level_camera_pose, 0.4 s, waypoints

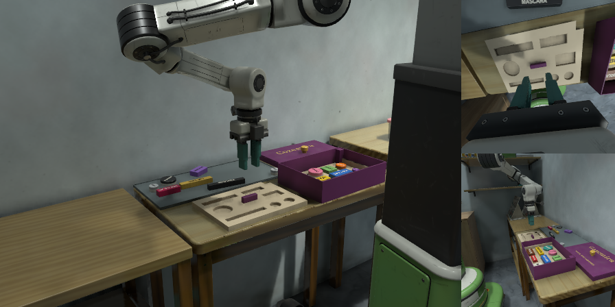R 42 406 1141, 0 100 0, 83 0 56, 31. Base. Camera 535, -1 31 95, 100 2 0
R511602535500600500583500556031 B500500500

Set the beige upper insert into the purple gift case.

R510626535500600500583501556059
